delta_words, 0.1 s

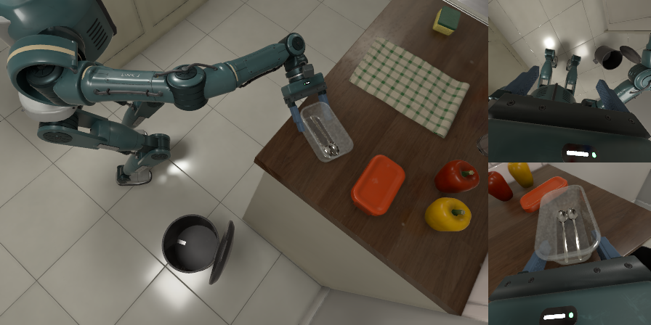R 252 658 377, 39 46 -80, -90 1 -44, 79. L -141 394 664, 0 100 0, 21 0 -98, 110. Camera 1595, 8 93 35, 100 -8 0

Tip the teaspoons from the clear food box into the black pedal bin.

R right 0 tipaway 0 close 4
